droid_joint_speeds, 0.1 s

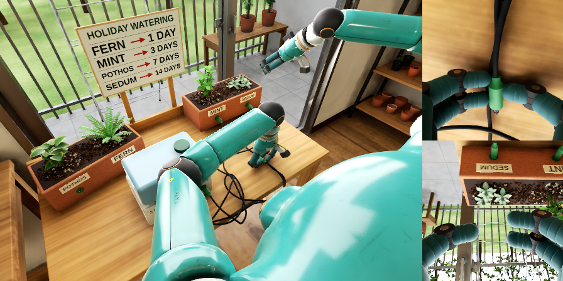R joints 69 92 -42 114 73 -61 -48, 571 -343 236, 66 7 -75, -10 99 1, 26, tips 0 -22 130, 12 21 131, -12 21 131. L joints 85 2 -66 76 57 -87 3, 402 -195 2, 10 -14 -98, -11 98 -15, 11, tips 0 18 130, 12 -10 131, -12 -10 131. Torso joints 446. Base. Camera 48 233 616, 61 -38 -70, -55 -83 -2

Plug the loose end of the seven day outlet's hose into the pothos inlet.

[0.00, 0.00, 0.00, 0.00, 0.00, 0.00, 0.00, 0.79, 0.000, 0.000, 0.000, 0.000, 0.000, 0.000, 0.000, 0.000, 0.000, 0.00, 0.00, 0.00, 0.00, 0.00, 0.00, 0.00, 0.95, 0.000, -0.039, -0.020, 0.000, 0.000, -0.014, 0.000, 0.037, -0.013, 0.000, 0.000, 0.000, 0.00]
